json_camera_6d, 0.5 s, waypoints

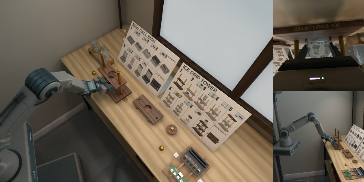R -158 -45 1266, 64 -14 76, -63 -65 42, 74. Base. Camera 1095, -1 -54 -84
{"arm": {"position": [-0.158, -0.045, 1.266], "rotation": [-0.434, 0.747, 0.504, -0.634, -0.651, 0.417], "gripper": 0.074}, "base": [0.000, 0.000, 0.000]}

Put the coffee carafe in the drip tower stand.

{"arm": {"position": [-0.146, -0.051, 1.275], "rotation": [-0.434, 0.746, 0.505, -0.634, -0.651, 0.417], "gripper": 0.068}, "base": [0.000, 0.000, 0.000]}
